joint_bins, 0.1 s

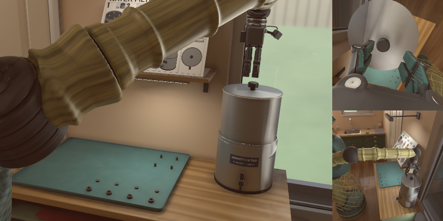R joints 126 38 41 65 -54 -82 -83, 901 -452 421, -1 1 -100, -100 -9 1, 68. Torso joints 728. Base. Camera -293 -593 631, 89 33 -30, 36 -93 3

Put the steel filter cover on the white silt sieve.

133 132 130 138 125 127 134 184 128 128 128 128
